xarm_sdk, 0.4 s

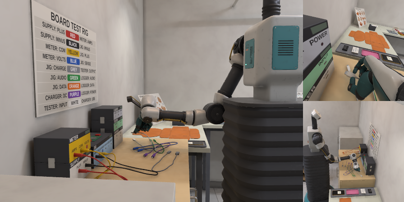R 529 -334 920, 42 -13 -90, -28 -96 0, 4, tips 18 33 106, 18 60 108, 7 45 63, -10 43 56, -22 42 51. Base. Camera 470 990 1198, -2 -100 -8, -100 2 -1
arm.set_servo_cartesian([529.0, -333.6, 919.9, 179.8, -26.2, -16.1])
arm.set_gripper_position(39)
arm.move_thumb(18.1, 32.8, 106.2)
arm.move_index(18.5, 59.6, 108.0)
arm.move_middle(6.6, 44.7, 63.0)
arm.move_ring(-9.8, 43.3, 56.2)
arm.move_little(-22.0, 42.1, 51.2)
base.move(0.0, 0.0, 0.0)

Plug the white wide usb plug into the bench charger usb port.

arm.set_servo_cartesian([559.9, -323.8, 902.1, 179.7, -26.0, -8.8])
arm.set_gripper_position(0)
arm.move_thumb(18.1, 36.8, 103.2)
arm.move_index(19.5, 52.6, 104.0)
arm.move_middle(6.6, 44.8, 62.9)
arm.move_ring(-10.8, 43.3, 55.3)
arm.move_little(-21.6, 42.1, 51.2)
